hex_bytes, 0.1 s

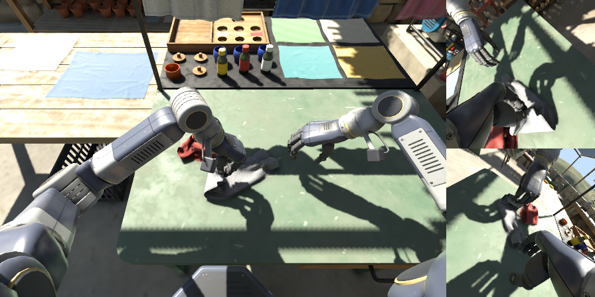R 237 529 341, 0 100 0, -97 0 26, 50, tips 15 14 125, 21 79 125, 4 79 125, -12 80 122, -28 82 109. L 1 527 293, -23 97 -5, -96 -24 -17, 0, tips 14 -41 125, 22 -53 126, 4 -53 126, -13 -47 121, -28 -49 109. Base. Head 0 55. Camera 1402, 0 82 57, 100 0 0

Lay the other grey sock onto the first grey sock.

8008008008008008007A88008008008008008008008008008008008008008008007FE7B08177B0820795FFF800800800800800800800800800800800800800800800800800800800800
